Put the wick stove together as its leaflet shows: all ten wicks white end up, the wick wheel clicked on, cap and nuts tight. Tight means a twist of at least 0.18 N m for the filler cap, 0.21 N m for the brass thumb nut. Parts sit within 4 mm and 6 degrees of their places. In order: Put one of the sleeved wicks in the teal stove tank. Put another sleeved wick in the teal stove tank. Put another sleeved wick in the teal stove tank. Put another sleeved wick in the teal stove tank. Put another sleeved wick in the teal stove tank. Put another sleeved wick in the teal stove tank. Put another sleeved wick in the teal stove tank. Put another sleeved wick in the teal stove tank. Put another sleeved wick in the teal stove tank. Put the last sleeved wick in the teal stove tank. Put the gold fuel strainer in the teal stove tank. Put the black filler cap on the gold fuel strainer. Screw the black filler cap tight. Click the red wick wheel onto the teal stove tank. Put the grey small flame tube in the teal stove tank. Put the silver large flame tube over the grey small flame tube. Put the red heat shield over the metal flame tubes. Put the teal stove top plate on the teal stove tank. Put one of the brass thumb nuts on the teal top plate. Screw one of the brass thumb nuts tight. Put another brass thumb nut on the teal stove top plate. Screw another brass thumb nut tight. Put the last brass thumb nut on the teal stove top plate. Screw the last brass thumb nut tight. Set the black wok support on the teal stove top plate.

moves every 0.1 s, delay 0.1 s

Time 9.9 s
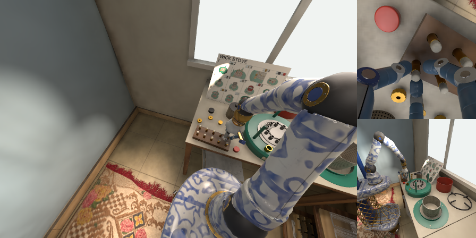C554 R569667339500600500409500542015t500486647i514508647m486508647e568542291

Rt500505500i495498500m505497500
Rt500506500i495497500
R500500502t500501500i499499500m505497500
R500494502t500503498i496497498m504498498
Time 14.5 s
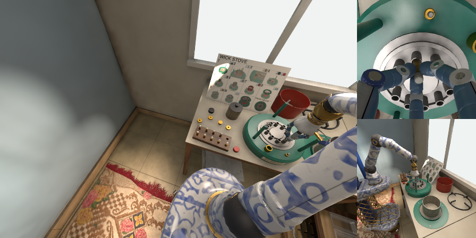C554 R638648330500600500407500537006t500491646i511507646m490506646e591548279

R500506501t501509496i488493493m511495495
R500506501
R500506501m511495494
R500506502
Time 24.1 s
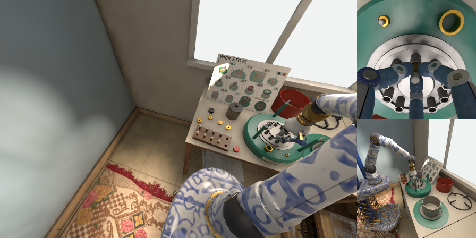C554 R630651330500600500434500575006t500487646i509505646m491505646e587545280

R500505501
hold
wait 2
Rt500505498i494496497m506496497
R500500501t500501500i499500500m501500500
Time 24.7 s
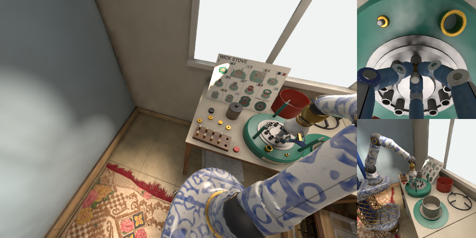C554 R629652330500600500434500575006t500487646i509504646m491505646e587546280

Rt500499500i501500500m499500500
R500500502t500498500i501501500m499501500
R500495502t500498499i502501499m498501499
R500488501t500497499i502501499m498501499
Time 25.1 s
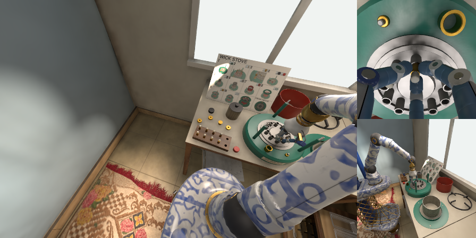C554 R629650330500600500434500575011t500484646i511506647m489506647e587545279

R499478501t500494500i507504500m493504500
R498469502i506504500
R494461503t500497501
R489456504
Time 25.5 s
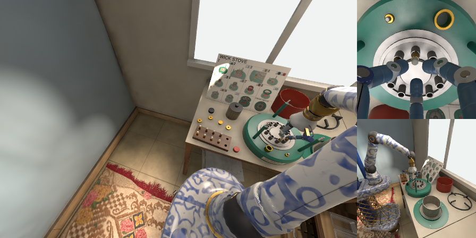C554 R628636330501600500434500575024t500479646i517509646m483510647e581541276

R480458506i501501500
R471464507
R462474509
R455485511
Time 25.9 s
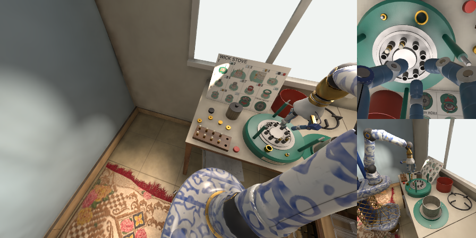C554 R616620333501600500434501575025t500479647i518510646m482510647e570535272

R452496512
R451504512
R452510512
R453515512
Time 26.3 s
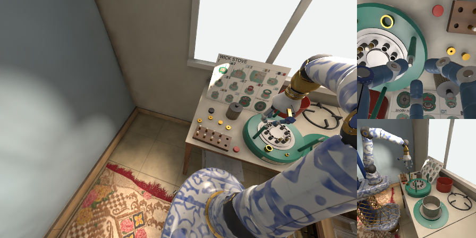C554 R597619336501600500434501575025t500479647i518510646m482510647e563533270

R454519511
R456522511
R460526510
R463531510
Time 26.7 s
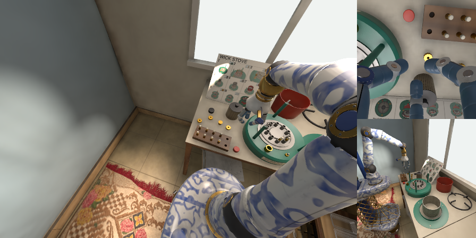C554 R575629341501600499434501575025t500479647i518510646m482510647e559533272

R467537509
R472541508
R481541506
R488540504
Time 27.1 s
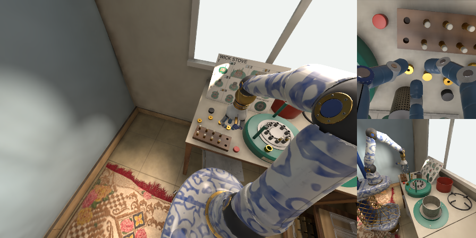C554 R562647343501600499434501575025t500479647i518510646m482510647e562536282

R493534503
R497527502501500500500
R499520501
R500514501
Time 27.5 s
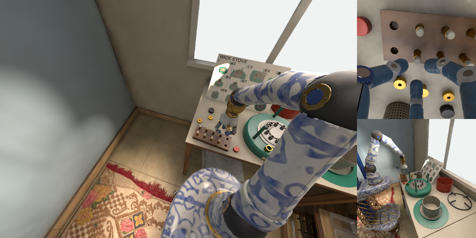C554 R560659343500600499434501575025t500479647i518510646m482510647e564540289

R500507501
hold
hold
hold
R500509502t500505500i496498500m504498500
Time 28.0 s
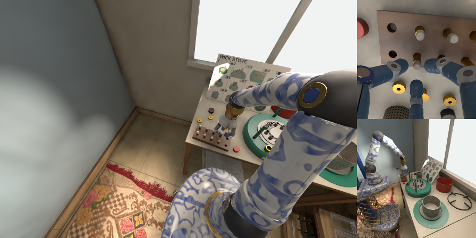C554 R560660343501600500434501575025t500479647i518510646m482510647e564541290

R499517502
R499517502500500501500t500505500m504497500
R499513501t500505500i496498500m505497500
R500508501t500505500i496498500m505497500
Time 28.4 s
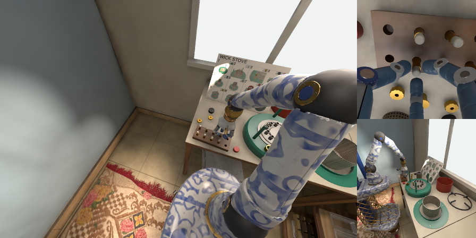C554 R560666343500600500434500575016t500484647i514508646m486508647e566543294

Rt500505500i496498500m505497500
Rt500505500i496498500m505497500
R500500501t500502499i498499499m503499499
R500494501t500506497i493496496m508496495
